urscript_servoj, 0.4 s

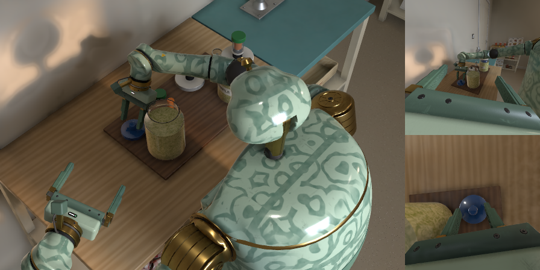R joints 78 11 -69 47 -123 96 -96, 609 -62 65, -4 39 -92, 99 12 1, 52. L joints 9 42 40 136 -84 88 -64, 337 256 368, 41 -91 -7, -89 -38 -25, 110. Torso joints 340. Base. Camera -262 568 1331, 42 -46 -79, -74 -67 0
servoj([1.3616, 0.1976, -1.1957, 0.8234, -2.1474, 1.6689, -1.6682]) # right
rq_move(134) # right
servoj([0.1549, 0.7349, 0.7066, 2.3764, -1.4706, 1.5326, -1.1221]) # left
rq_move(0) # left
set_torso([0.340])
set_base([0.000, 0.000, 0.0000])

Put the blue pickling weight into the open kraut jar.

servoj([1.3390, 0.1770, -1.1985, 0.7747, -2.1416, 1.6346, -1.6942]) # right
set_base([0.000, 0.000, 0.0001])
